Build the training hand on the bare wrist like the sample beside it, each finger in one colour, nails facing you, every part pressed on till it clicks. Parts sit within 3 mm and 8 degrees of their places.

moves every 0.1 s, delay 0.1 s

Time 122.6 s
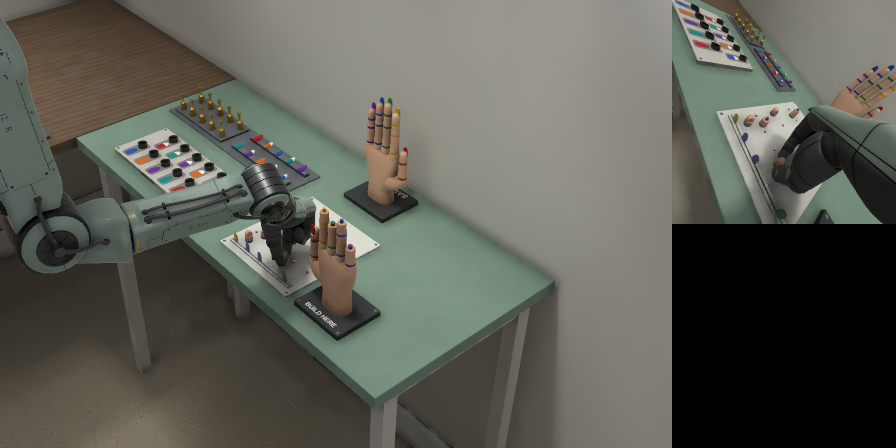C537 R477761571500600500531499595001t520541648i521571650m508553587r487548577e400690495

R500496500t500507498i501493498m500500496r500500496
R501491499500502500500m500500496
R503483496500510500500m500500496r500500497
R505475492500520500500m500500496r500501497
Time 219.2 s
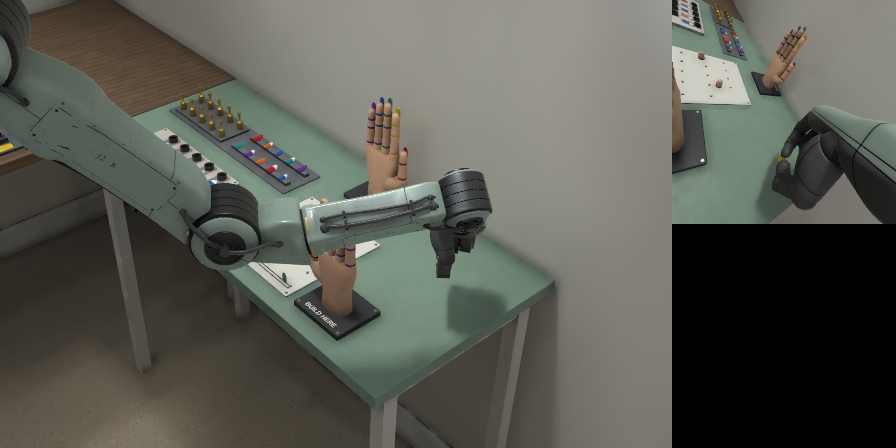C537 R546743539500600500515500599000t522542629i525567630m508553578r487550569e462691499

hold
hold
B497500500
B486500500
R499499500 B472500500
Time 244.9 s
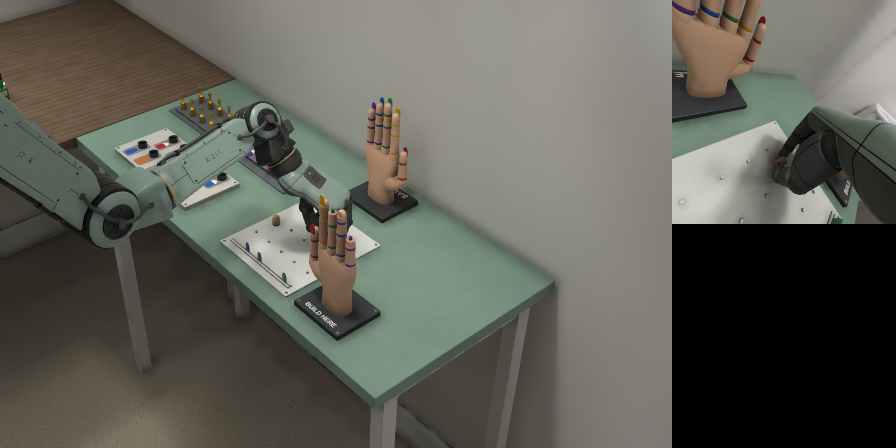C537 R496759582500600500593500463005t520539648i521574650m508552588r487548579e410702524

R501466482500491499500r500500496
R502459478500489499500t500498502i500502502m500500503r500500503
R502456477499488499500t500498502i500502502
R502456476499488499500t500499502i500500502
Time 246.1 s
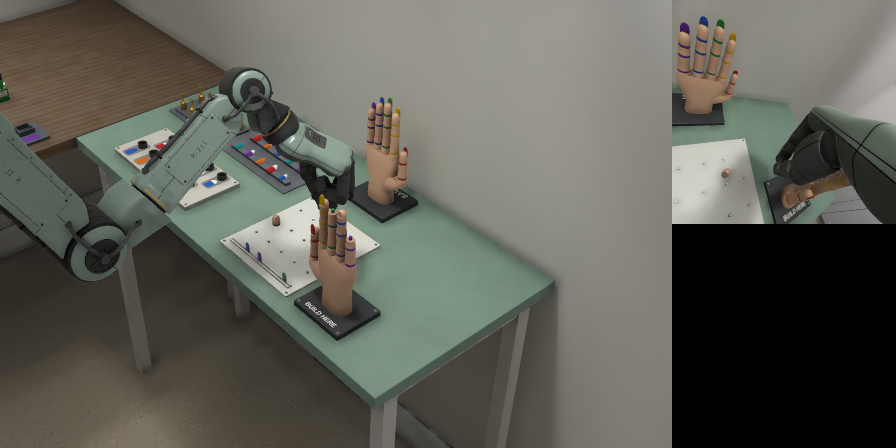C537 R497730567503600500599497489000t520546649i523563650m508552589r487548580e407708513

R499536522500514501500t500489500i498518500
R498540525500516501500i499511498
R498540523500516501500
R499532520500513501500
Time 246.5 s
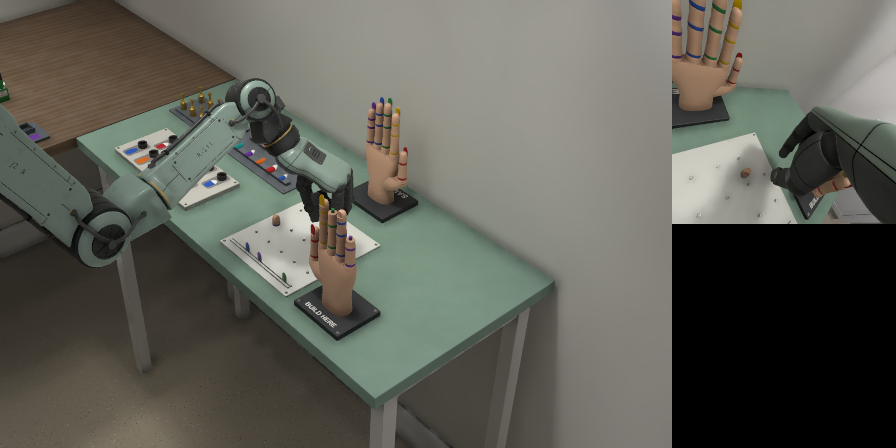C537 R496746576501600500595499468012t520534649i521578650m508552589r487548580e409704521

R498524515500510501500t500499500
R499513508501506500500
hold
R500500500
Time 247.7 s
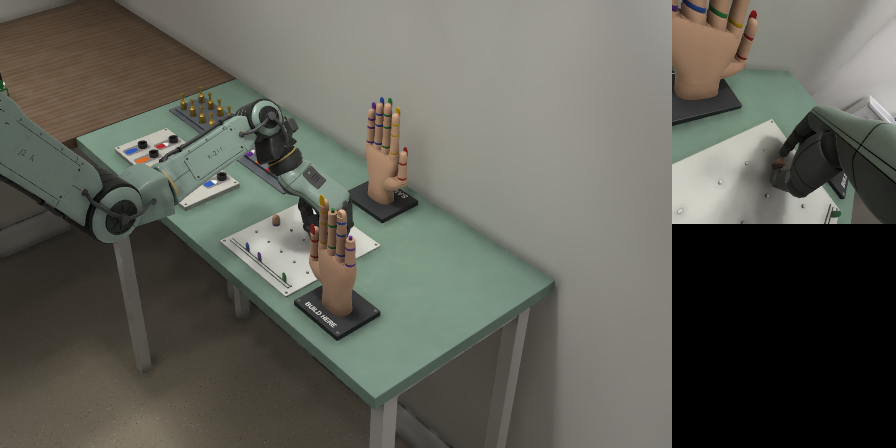C537 R496761581500600499590500457013t520533649i521579650m508552589r487548580e411701526

R500500500
hold
Rt500502500
Rt500505500i500497500
hold
Rt500504500i500496500
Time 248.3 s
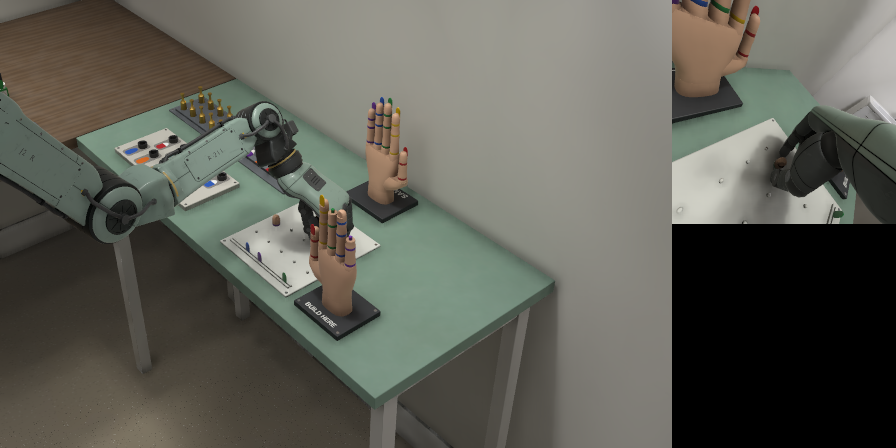C537 R496761581500600500590500457009t520536649i521577650m508552589r487548580e411701525

Rt500504500i500496500
Rt499504500i500496500
Rt500504500i501496500
Rt500504500i501496500
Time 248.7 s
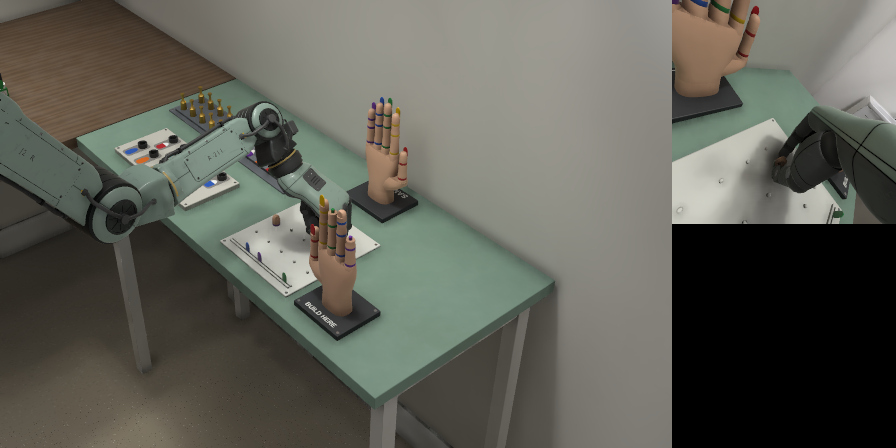C537 R496761581500600500590500457003t519540649i521574650m508552589r487548580e411701525

Rt500503499i500497499r500500499
Rt501506498i501494498m500500497r500500497
Rt501508497i501492497m500499496r500500496
hold
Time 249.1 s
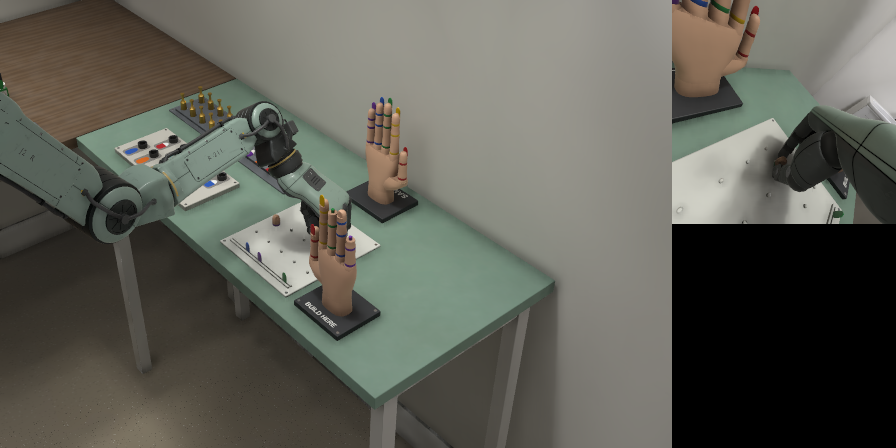C537 R496761581500600500590500457001t520542648i521572650m508552587r487549577e411701525

Rt501509498i501492498m500500496r500500497
Rm500500496r500500497
Rm500500496r500500497
Rm500500496r500501497
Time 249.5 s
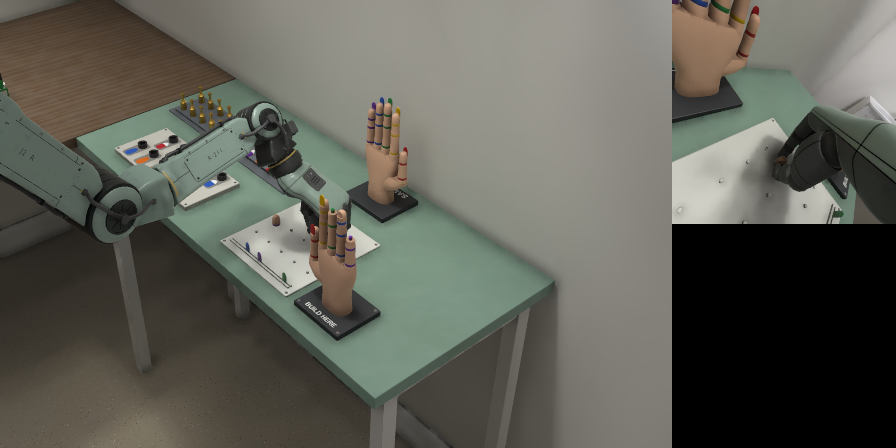C537 R496761581500600500590500457001t520542649i521572650m508552582r487549573e411701526

Rm500500496r500501497
R500499500
R500496500m500501497r500501497
R500492499
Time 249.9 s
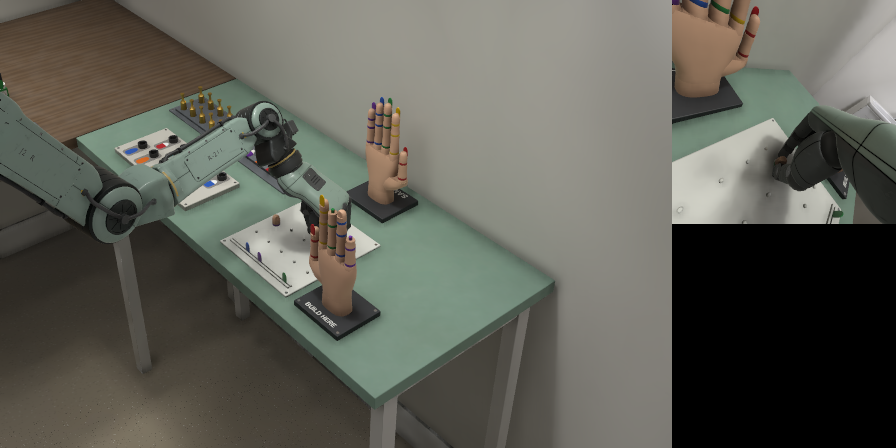C537 R496760581500600500590500457001t520542649i521572650m508552578r487550570e411701525

R501483494500497500500
R501475488500493500500m500501499r500502498
R501466483500490499500
R502459478499488499500
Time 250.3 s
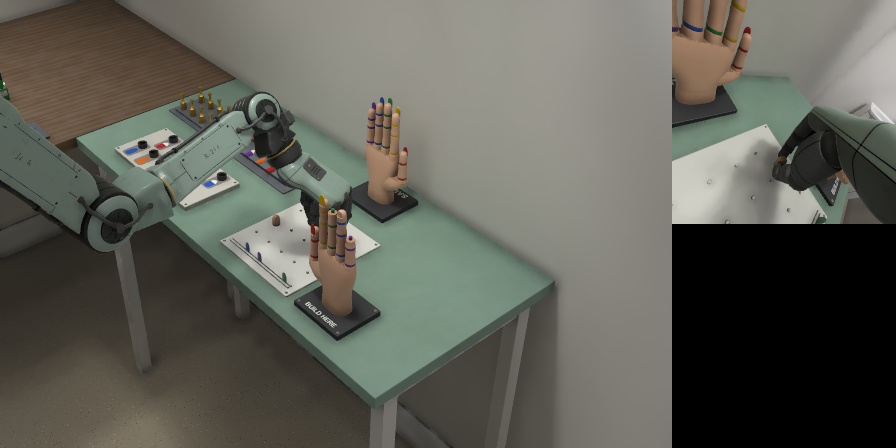C537 R496752578500600500593500463001t520542649i521572650m508554576r487552567e409703522

R502456477499486499500
R502456477499486499500
R502456477500487499500
R502455477500487499500
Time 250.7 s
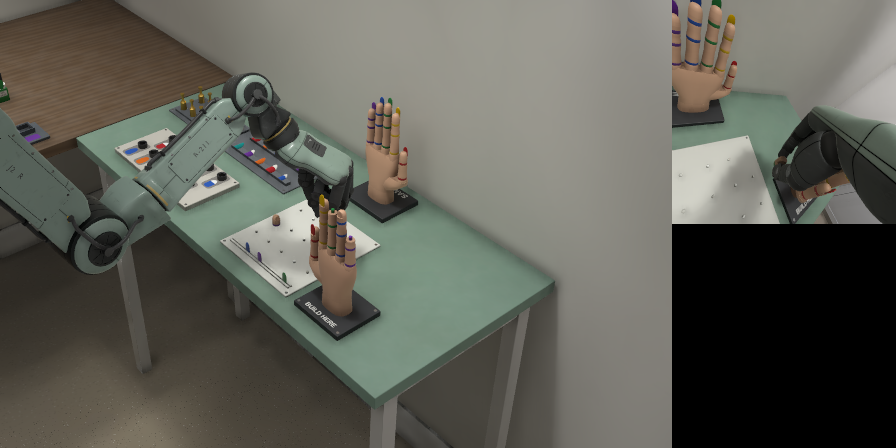C537 R497733568503600499598497483001t520542649i521572650m509554576r487552567e407707515

R502455477499487499500
R502456477499487500500
R503456477500487500500
R503456476500487499500
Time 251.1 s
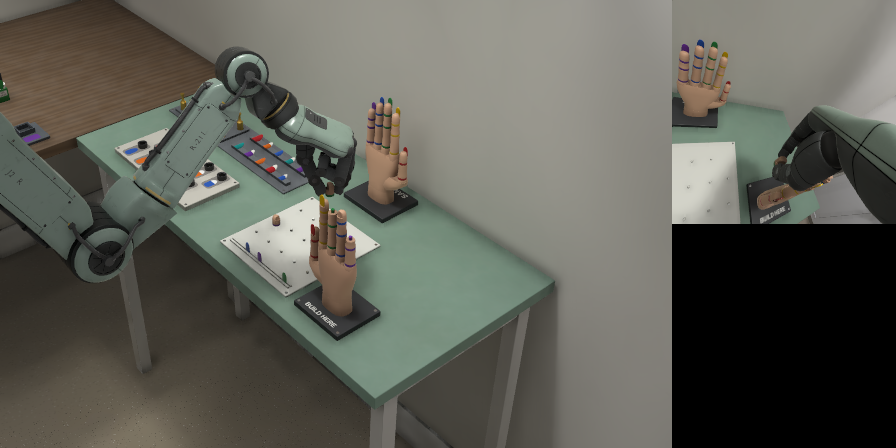C537 R498713558504600500600496503001t520542649i521572650m509554576r487552567e409707511

R503461470500486499500
R503471466500485500500
R503493470500486500500
R503514477500487499500
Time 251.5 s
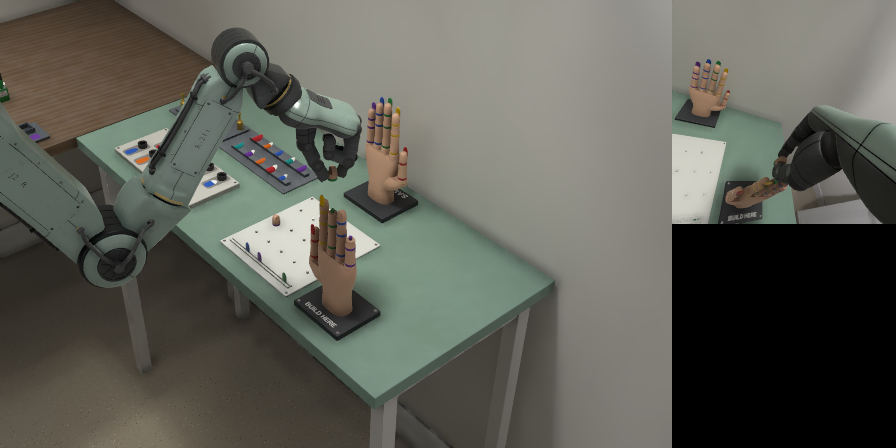C537 R499699543506600502596494527001t520542649i521572650m509554576r487552567e416706504

R501523487500490499500
R500521495500494500500
R500513499
R500505500
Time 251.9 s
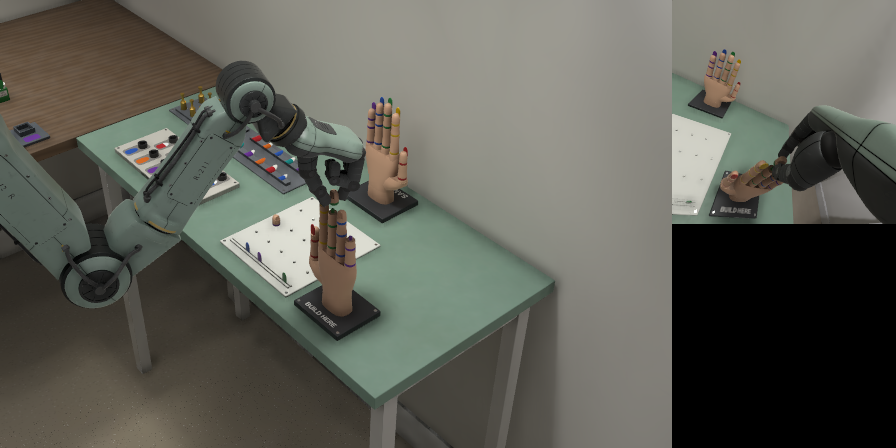C537 R500707540506600502593493537001t520542649i521572650m509554576r487552567e412709498

hold
R500500500
hold
hold
R499501500499497499500
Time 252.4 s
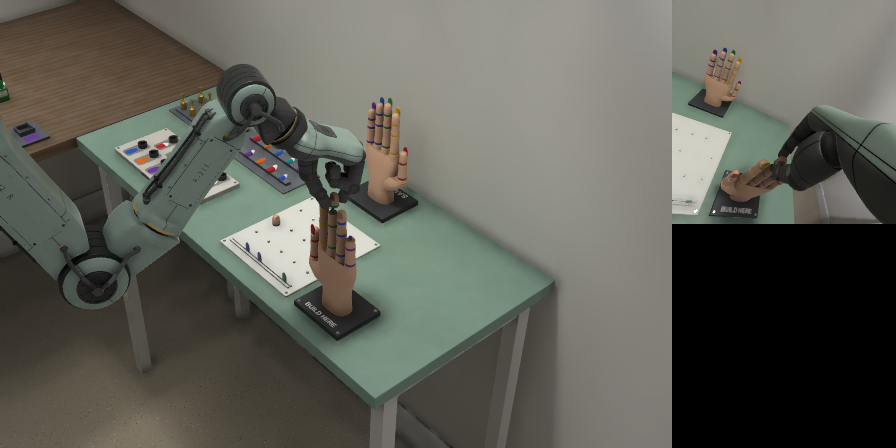C537 R500707540506600502593493537001t520542649i521572650m509554576r487552567e411709498

R498503499498494498500
R498504499
R499504500500498500500
R500504501
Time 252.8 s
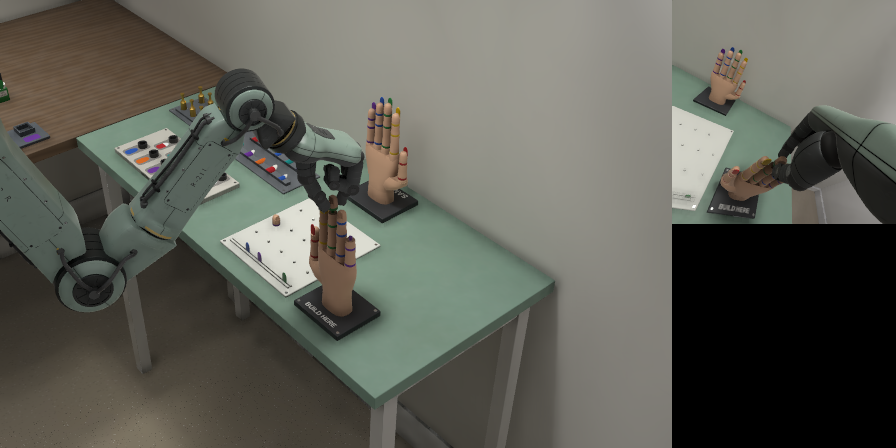C537 R499708540508600501590493543001t520542649i521572650m509554576r487552567e410710497

R501504500
R500504500
R500503500
hold
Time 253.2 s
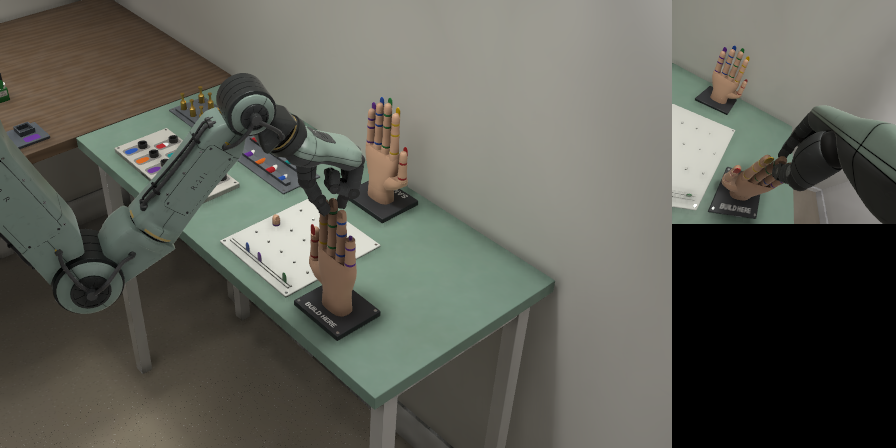C537 R499710540507600501590493543001t520542649i521572650m509554576r487552567e409710497

hold
Rt501504499i501496499
Rt500501500i500499500
Rt500499500i500501500
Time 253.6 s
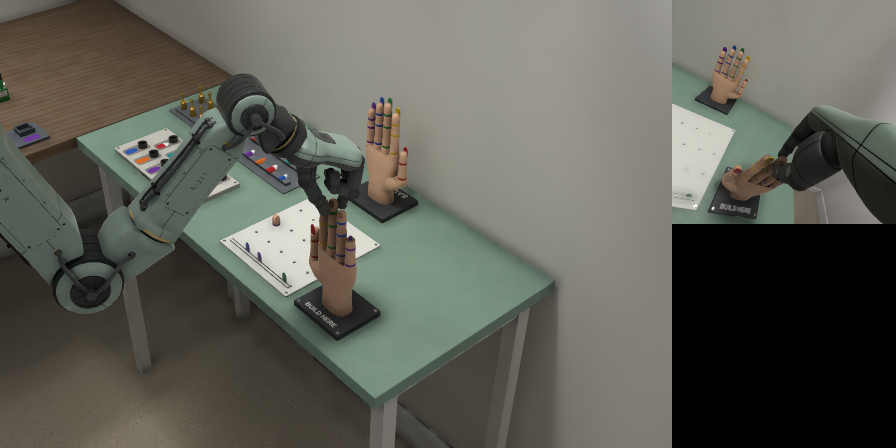C537 R499710540507600501590493543002t520542649i521573650m509554576r487552567e409710497

hold
Rt500499500i500501500
Rt500499500i500501500
Rt500494500i499505500m500500501r500500501
Rt500490500i499508500m500501504r500498505
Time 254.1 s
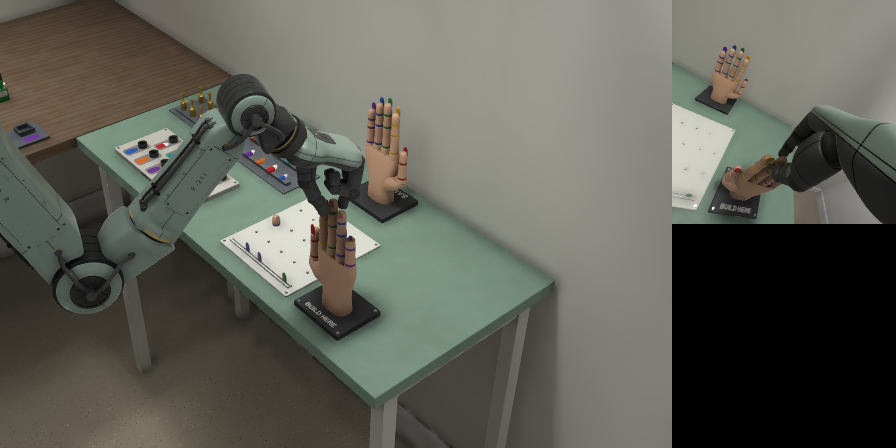C537 R499710540507600501590493543006t519539649i521576650m509554576r487552567e409711497

Rt500489500i498510500m500500506r500496508
Rt500489500i499510500m500496507r500497508
Ri499506500m499498507r500499506
Rm499500506r500500505
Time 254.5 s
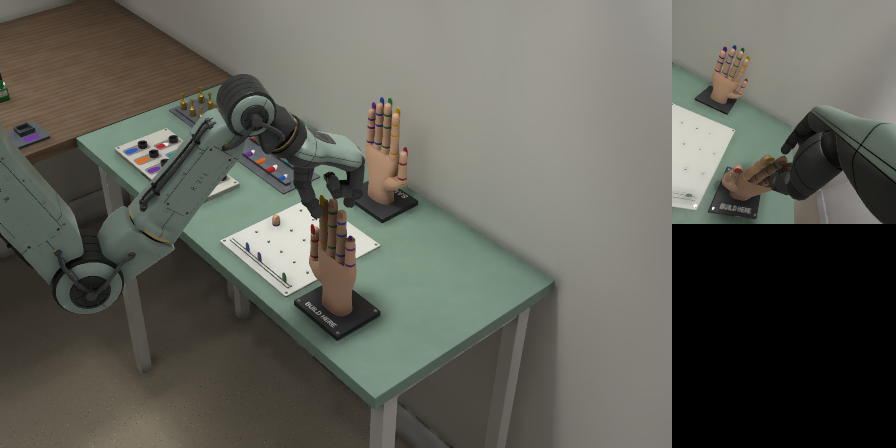C537 R499710540507600501590493543023t519527649i519587650m509552584r487548576e409711497

Rm500500503
Rm500500503
Rm500501502
hold
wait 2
